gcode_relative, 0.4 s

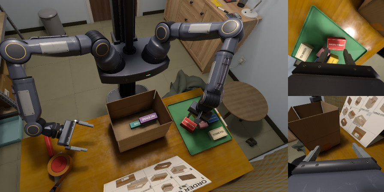R 457 -360 155, 37 83 -42, 92 -40 0, 108. L 526 214 120, 0 0 -100, -85 -53 0, 49. Base. Camera 741 -224 918, -47 23 -85, 34 94 7

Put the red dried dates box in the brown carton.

T2 G91 G1 X-0.4 Y-0.6 Z-27.2 A0.1 B0.3 C0.4 S104.6
